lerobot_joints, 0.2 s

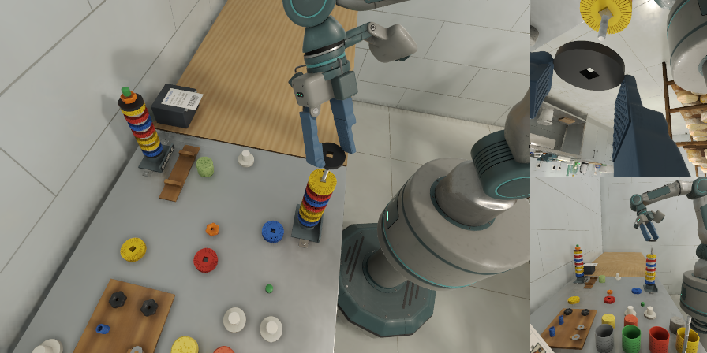R joints -18 14 94 23 98 -130, 383 219 315, -52 24 -82, -54 -84 9, 56. Torso joints 89. Camera 384 591 714, 21 -51 -83, -90 -44 4
{"j1.pos": -18.3, "j2.pos": 13.9, "j3.pos": 94.3, "j4.pos": 23.4, "j5.pos": 97.7, "j6.pos": -129.9, "grip.pos": 62, "t1.pos": 89.3}

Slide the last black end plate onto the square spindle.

{"j1.pos": -18.1, "j2.pos": 13.6, "j3.pos": 95.2, "j4.pos": 23.1, "j5.pos": 98.0, "j6.pos": -130.6, "grip.pos": 46, "t1.pos": 89.3}
